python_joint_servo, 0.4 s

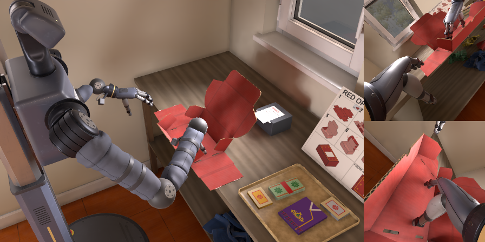R joints 34 21 -46 87 54 -59 -53, 553 -28 775, 32 0 -95, 9 100 3, 96, tips 15 -13 122, 24 106 124, 6 107 125, -10 40 66, -21 39 60. L joints -26 17 19 122 62 -48 -43, 412 285 807, 40 -18 -90, -82 37 -44, 96, tips 15 12 123, 21 -106 124, 4 -106 125, -12 -106 121, -28 -102 104. Torso joints 685. Base. Camera 24 -1022 1808, 32 71 -63, 89 -45 -5
right.servo_j([0.597, 0.361, -0.809, 1.517, 0.947, -1.023, -0.924])
right.gripper.move(0.096)
right.move_thumb(0.015, -0.013, 0.122)
right.move_index(0.024, 0.106, 0.124)
right.move_middle(0.006, 0.107, 0.125)
right.move_ring(-0.010, 0.040, 0.066)
right.move_little(-0.021, 0.039, 0.060)
left.servo_j([-0.446, 0.305, 0.338, 2.127, 1.080, -0.842, -0.746])
left.gripper.move(0.096)
left.move_thumb(0.015, 0.012, 0.123)
left.move_index(0.021, -0.106, 0.124)
left.move_middle(0.004, -0.106, 0.125)
left.move_ring(-0.012, -0.106, 0.121)
left.move_little(-0.028, -0.102, 0.104)
torso.move(0.685)
base.move(0.000, 0.000, 0.000)

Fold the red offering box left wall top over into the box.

right.servo_j([0.594, 0.352, -0.823, 1.476, 0.939, -1.019, -0.940])
right.gripper.move(0.090)
right.move_thumb(0.019, -0.008, 0.123)
right.move_index(0.026, 0.091, 0.128)
right.move_middle(0.007, 0.107, 0.126)
right.move_ring(-0.010, 0.040, 0.065)
right.move_little(-0.021, 0.039, 0.059)
left.servo_j([-0.502, 0.192, 0.317, 1.935, 1.646, -0.651, -1.422])
left.gripper.move(0.065)
left.move_thumb(0.015, -0.009, 0.124)
left.move_index(0.021, -0.083, 0.125)
left.move_middle(0.004, -0.089, 0.125)
left.move_ring(-0.012, -0.089, 0.122)
left.move_little(-0.027, -0.084, 0.109)
torso.move(0.684)
